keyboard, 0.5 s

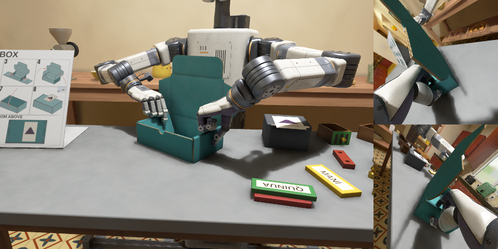R -87 244 772, 26 94 -23, 71 -35 -61, 7, tips 15 32 123, 16 67 125, 7 43 69, -10 41 63, -21 39 57. L 69 246 632, -12 99 8, 78 14 -61, 0, tips 16 -38 123, 16 -55 124, 6 -45 61, -10 -43 56, -22 -42 51. Base. Camera 287, 0 31 95, 100 -1 0

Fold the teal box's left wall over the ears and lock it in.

R> a1 r1 w1 x7 thumb 1 18 -8 index 3 -18 -8 middle 0 0 -8 ring 0 0 -5 little 0 2 -4
